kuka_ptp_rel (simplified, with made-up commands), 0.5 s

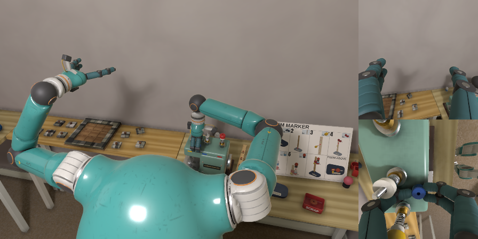R joints 97 36 -67 88 82 -93 -105, 508 -28 160, 0 -1 -100, -100 6 0, 19, tips 0 -20 129, 12 17 130, -12 16 130. L joints 38 71 52 142 -110 84 -55, 416 342 567, 98 -17 -7, -17 -99 -2, 126, tips 0 75 145, 12 -74 147, -12 -74 147. Torso joints 430. Base. Camera -401 -199 985, 78 22 -59, 24 -97 -4

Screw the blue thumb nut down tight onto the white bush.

R: PTP_REL {A1 2.40, A2 0.75, A3 1.83, A4 0.39, A5 2.30, A6 -2.77, A7 0.32}
R: GRIP(2.5)
R: SET_thumb({thumb_x 0.0, thumb_y 1.8, thumb_z -0.2})
R: SET_index({index_x 0.0, index_y -1.4, index_z 0.2})
R: SET_middle({middle_x 0.0, middle_y -2.4, middle_z -0.2})
L: PTP_REL {A1 -0.01, A2 -0.03, A3 0.05, A4 0.00, A5 0.02, A6 0.02, A7 -0.03}
